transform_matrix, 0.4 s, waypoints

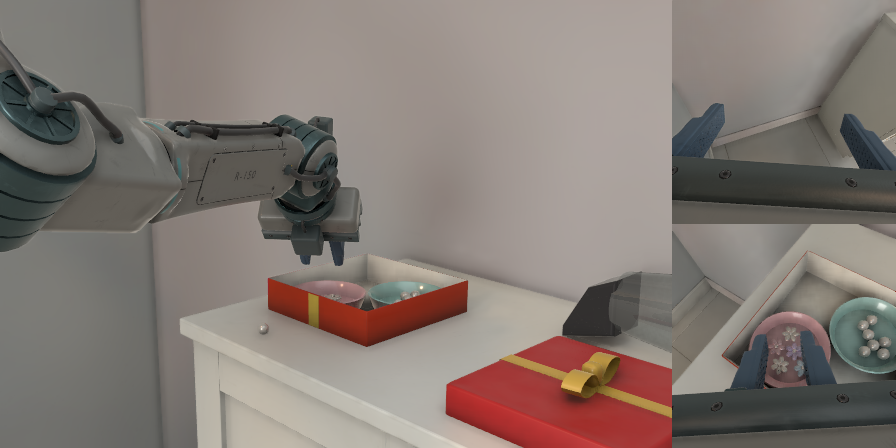R 542 -446 879, 68 27 -69, 38 -93 0, 30. L 656 314 974, 57 -62 -54, -68 -72 11, 110. Camera -283 -964 1138, 84 50 -22, 52 -86 0
right matrix: 0.634 0.377 0.675 0.542 0.261 -0.926 0.272 -0.446 0.728 0.004 -0.685 0.879; gripper: 0.030
left matrix: 0.461 -0.680 0.570 0.656 -0.303 -0.724 -0.620 0.314 0.834 0.113 -0.540 0.974; gripper: 0.110

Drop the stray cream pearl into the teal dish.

right matrix: 0.630 0.382 0.676 0.451 0.260 -0.924 0.280 -0.431 0.732 0.000 -0.682 0.879
left matrix: 0.460 -0.680 0.571 0.656 -0.303 -0.724 -0.619 0.314 0.835 0.112 -0.539 0.974
